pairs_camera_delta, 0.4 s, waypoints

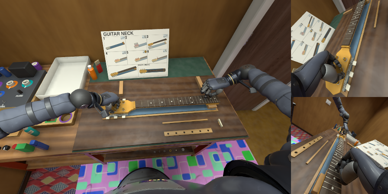R 327 3 692, -32 65 69, -94 -14 -30, 0, tips 21 44 80, 19 41 121, 6 43 75, -10 40 66, -22 39 60. L -160 64 657, 0 59 80, -62 63 -47, 9, tips 15 -29 125, 15 -64 126, 6 -43 74, -10 -40 66, -22 -39 59. Base. Head -9 54. Camera 1493, 0 -59 -81

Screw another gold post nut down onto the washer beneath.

R: position x=+0 y=+2 z=+3 rotation rx=-0.2 ry=+0.0 rz=+0.0 grip=+1 thumb thumb_x=+0 thumb_y=+0 thumb_z=+0 index index_x=-1 index_y=+3 index_z=+1 middle middle_x=+0 middle_y=+0 middle_z=+0 ring ring_x=+0 ring_y=+0 ring_z=+0 little little_x=-1 little_y=+0 little_z=+0 | L: position x=-1 y=-2 z=+2 rotation rx=+0.3 ry=-27.4 rz=-37.3 grip=+1 thumb thumb_x=+0 thumb_y=+0 thumb_z=+0 index index_x=+0 index_y=+0 index_z=+0 middle middle_x=+0 middle_y=+0 middle_z=-1 ring ring_x=+0 ring_y=+0 ring_z=-1 little little_x=+0 little_y=+0 little_z=+0 | base forward=+0 left=+0 turn_left=+0.0
